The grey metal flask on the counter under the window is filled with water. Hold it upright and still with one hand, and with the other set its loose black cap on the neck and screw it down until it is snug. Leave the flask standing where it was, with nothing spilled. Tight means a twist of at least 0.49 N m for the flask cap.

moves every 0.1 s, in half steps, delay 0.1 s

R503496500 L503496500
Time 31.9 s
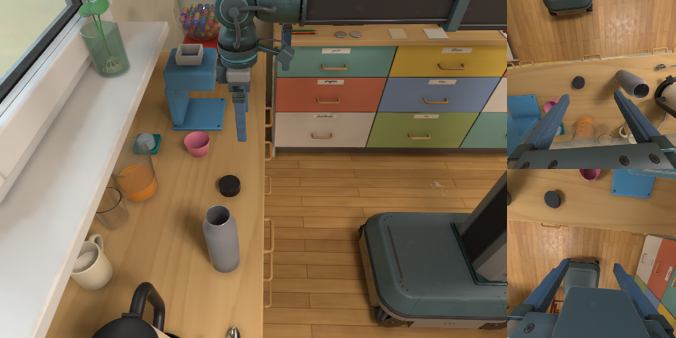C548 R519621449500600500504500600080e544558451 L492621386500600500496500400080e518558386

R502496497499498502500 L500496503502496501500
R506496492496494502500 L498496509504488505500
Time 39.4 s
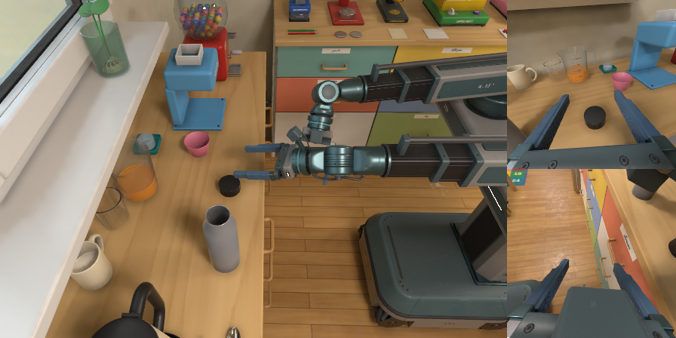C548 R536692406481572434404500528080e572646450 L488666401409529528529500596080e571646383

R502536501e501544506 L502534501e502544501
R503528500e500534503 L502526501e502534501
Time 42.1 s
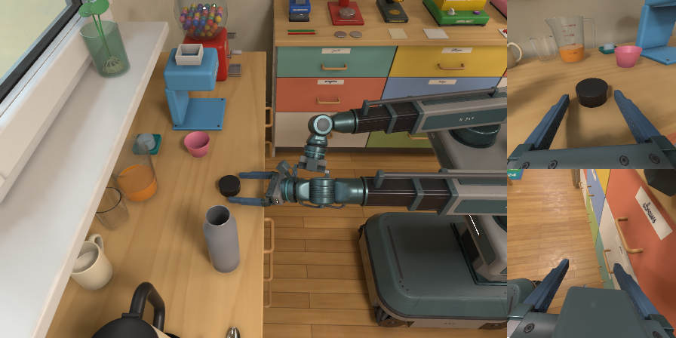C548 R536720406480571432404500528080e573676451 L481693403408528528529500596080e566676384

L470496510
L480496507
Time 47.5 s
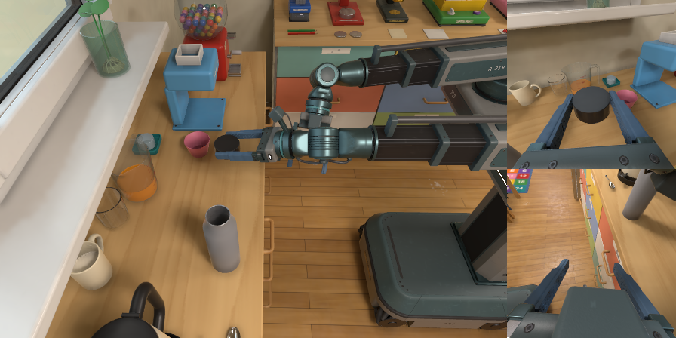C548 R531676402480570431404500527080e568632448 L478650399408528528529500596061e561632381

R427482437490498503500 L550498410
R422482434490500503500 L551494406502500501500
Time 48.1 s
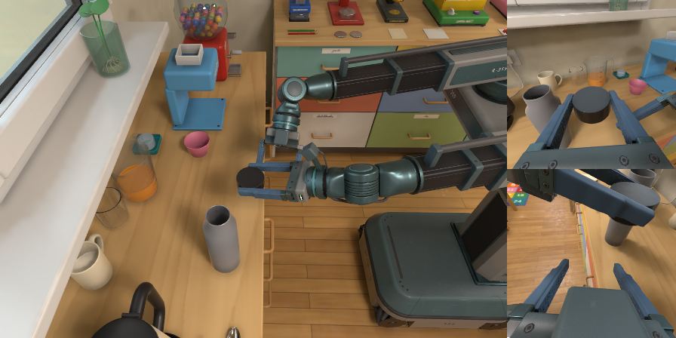C548 R507671382480563425403500526080e544632434 L493649371408527529529498596061e576632358

R423480439490502503500 L545474404502498511500
R428480443490502503500 L541472409502498511500
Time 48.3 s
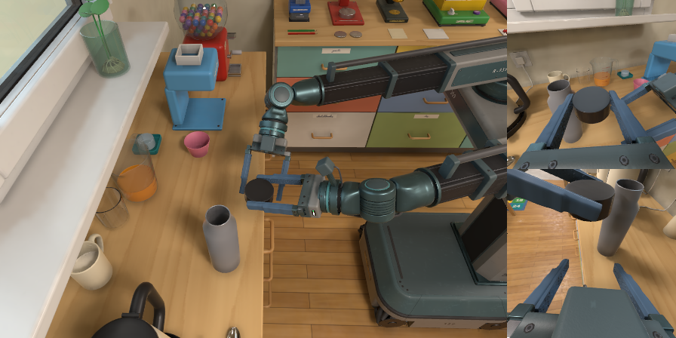C548 R499670376479560423403500526080e536632429 L497647361407524529529498596061e580632350

R437482450493502502500 L536474419500498513500
R452486464493502502500 L526478439500498510500
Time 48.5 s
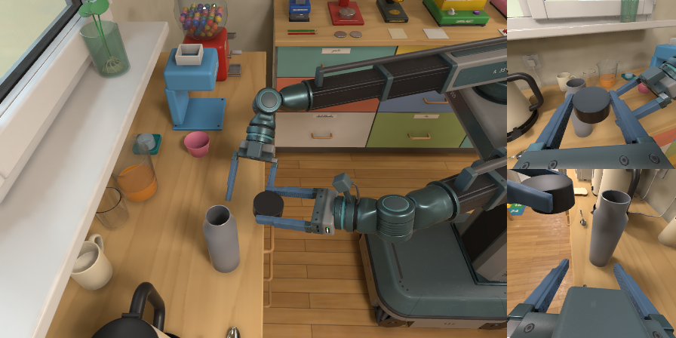C548 R491668369478558421404500527080e529632424 L502645351406520528529498596061e585632343

R468488476 L517482458500498507500
R486490489497500500500 L510488480
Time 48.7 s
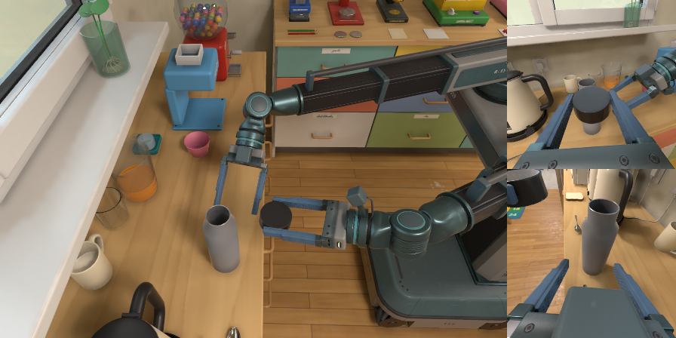C548 R485667365477556420404500527080e524632421 L505643344405517528528499596061e587632337

hold
hold
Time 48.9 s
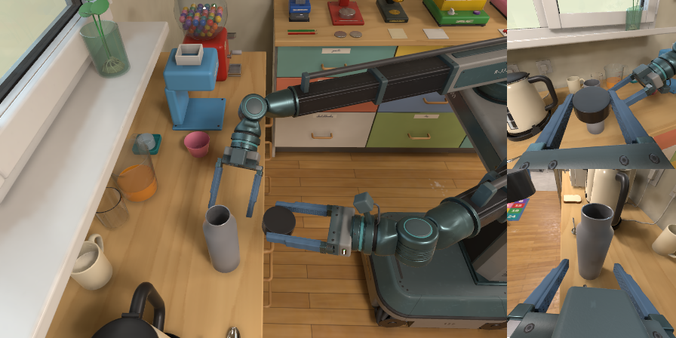C548 R483667363477555420404500527080e521632420 L505642341405516527528500596061e588632335

R502496501 L502496501
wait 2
R502496497 L495496504
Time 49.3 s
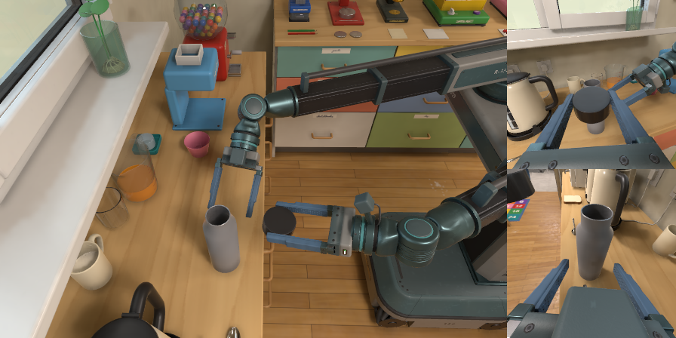C548 R483667363477555420404500527080e521632420 L506642341405515527528500596061e588632335

R500496493 L485496506
R498496486 L473496510
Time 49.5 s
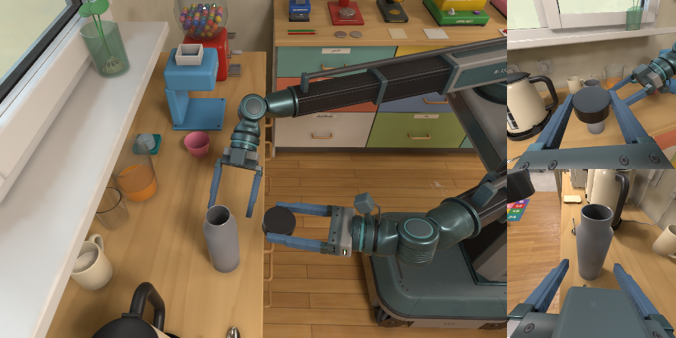C548 R483667363477555420404500527080e521632420 L505642341405515527528500596061e588632335

R497496480 L463496512
R495496476 L454496515
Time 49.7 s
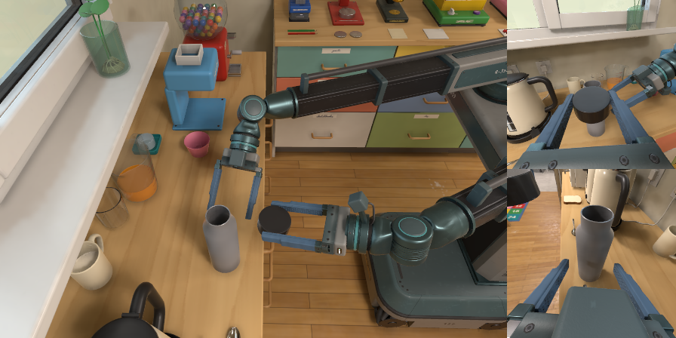C548 R483667362477555420404500527080e521632418 L502642342405515527527500596061e585632336

R495496474 L451498515
R493496472 L448498516
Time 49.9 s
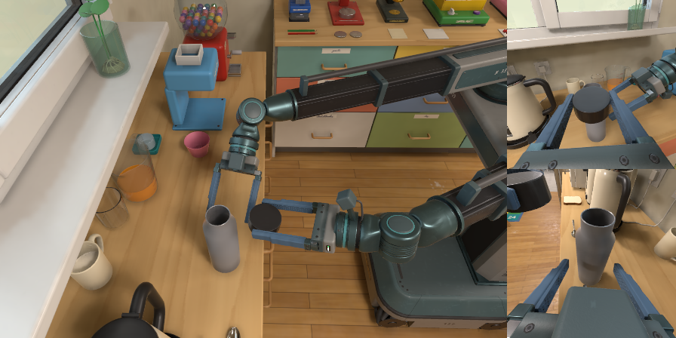C548 R482667359477555420404500527080e520632416 L497642343405515527528500596061e581632336

R493496472 L448496516
R493496472 L448496516
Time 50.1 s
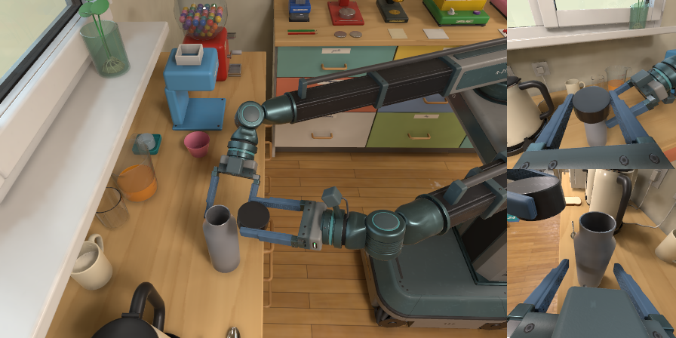C548 R481667356477555420404500527080e519632413 L492642345405516527528500596061e575632337

R495496474 L450496517
R496496475 L452496517
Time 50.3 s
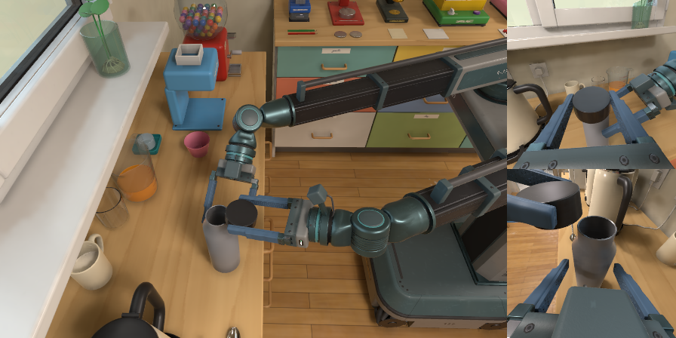C548 R480667353477555420404500527080e518632410 L486642346405516527528500596061e570632338

R497496478 L458496513
R496496482 L469496512
